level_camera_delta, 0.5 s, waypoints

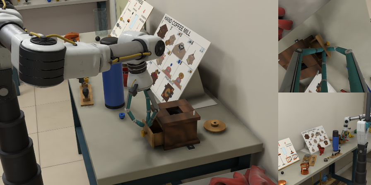R 0 661 1055, 11 99 3, -71 6 70, 10, tips 0 -11 196, 12 9 199, -8 2 197. Base. Camera 733, -2 46 89, 100 4 0

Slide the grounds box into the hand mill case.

R456524494502499491509t500495502i502500501m494506502 B500500500
